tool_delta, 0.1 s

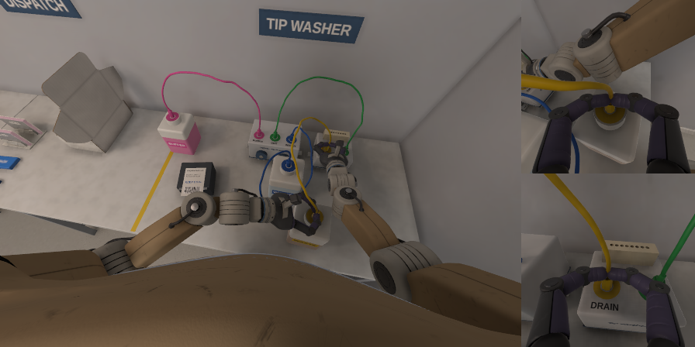R 261 608 486, 10 34 93, 99 0 -11, 0, tips 0 -9 129, 0 6 130. L 154 516 179, 90 42 12, 13 0 -99, 0, tips 0 11 130, 0 -4 131. Base. Head 6 60. Camera 1520, 0 87 50, 100 0 0

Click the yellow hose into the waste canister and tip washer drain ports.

R492502499500498499500t500518487i500473478 L491500499500497500501t500481487i500528476 B500500500 E500499
